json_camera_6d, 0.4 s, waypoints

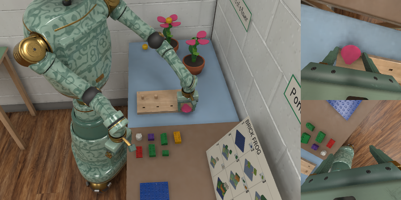R -126 221 1135, -1 67 74, -55 62 -56, 110. L 203 49 1523, 4 69 72, -100 6 0, 72. Base. Camera 1896, -3 -69 -72
{"right": {"position": [-0.126, 0.221, 1.135], "rotation": [0.837, 0.410, -0.362, -0.547, 0.620, -0.562], "gripper": 0.110}, "left": {"position": [0.203, 0.049, 1.523], "rotation": [0.046, 0.719, -0.693, -0.998, 0.061, -0.003], "gripper": 0.072}, "base": [0.000, 0.000, 0.000]}

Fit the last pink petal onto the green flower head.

{"right": {"position": [-0.126, 0.221, 1.135], "rotation": [0.837, 0.410, -0.362, -0.547, 0.620, -0.562], "gripper": 0.110}, "left": {"position": [0.204, 0.051, 1.524], "rotation": [0.046, 0.723, -0.689, -0.998, 0.064, 0.001], "gripper": 0.049}, "base": [0.000, 0.000, 0.000]}
